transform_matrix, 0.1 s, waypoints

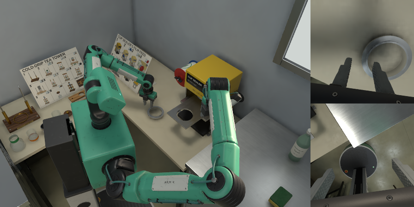R 481 -140 1275, 0 0 -100, 0 -100 0, 110. L 413 484 815, -1 -1 -100, 67 -74 0, 40. Base. Camera 12 -755 2152, 24 66 -71, 94 -35 0
right matrix: 1.000 -0.001 -0.001 0.481 -0.001 -1.000 -0.001 -0.140 -0.001 0.001 -1.000 1.275; gripper: 0.110
left matrix: 0.743 0.669 -0.013 0.413 0.669 -0.743 -0.005 0.484 -0.013 -0.005 -1.000 0.815; gripper: 0.040
base: 0.000 0.000 0.000

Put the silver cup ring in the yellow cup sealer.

right matrix: 1.000 -0.001 -0.001 0.482 -0.001 -1.000 0.000 -0.140 -0.001 0.000 -1.000 1.274
left matrix: 0.745 0.667 0.001 0.420 0.667 -0.745 0.008 0.480 0.006 -0.005 -1.000 0.787
